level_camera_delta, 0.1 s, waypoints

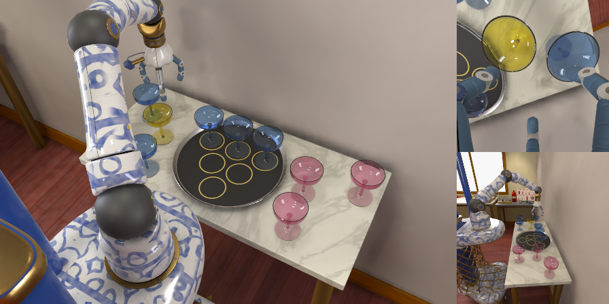R -222 844 1017, 1 100 0, -10 1 99, 97, tips 0 -57 147, 49 28 147, -49 28 147. Base. Camera 1011, -2 75 66, 100 3 0

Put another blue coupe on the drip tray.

R448511532501516500501t500499500i501501500m499500500 B500500500
